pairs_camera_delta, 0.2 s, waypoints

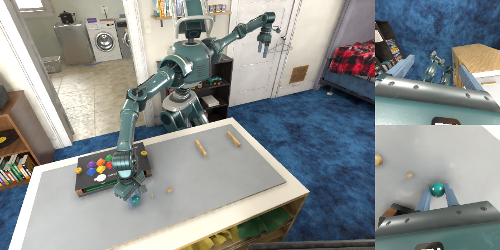R -206 288 780, 2 82 58, -48 52 -71, 33. L 495 -477 1335, 2 81 58, -2 58 -81, 110. Base. Camera 1573, -2 -81 -58

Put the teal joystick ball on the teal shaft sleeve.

R: position x=+0 y=-6 z=-3 grip=-33 | base forward=+0 left=+0 turn_left=+0.0
